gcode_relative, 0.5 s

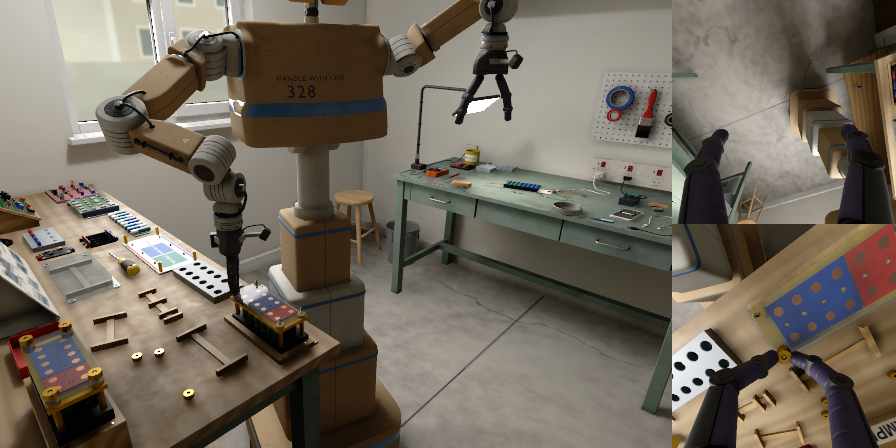R 302 -309 892, 0 0 -100, 97 -26 0, 11, tips 0 -14 145, 0 14 146. L 362 304 1242, 0 0 -100, 0 -100 0, 126, tips 0 75 146, 0 -74 147. Base. Camera 1157 -440 1371, -85 38 -36, 41 91 0

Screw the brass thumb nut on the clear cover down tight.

T1 G91 G1 X0.0 Y-0.9 Z-0.2 A0.1 B0.0 C-5.7 S0.0
T1 M100 (thumb) 0.0 -1.0 0.4
T1 M100 (index) 0.0 1.4 1.3
T2 G91 G1 X-0.6 Y-0.9 Z0.4
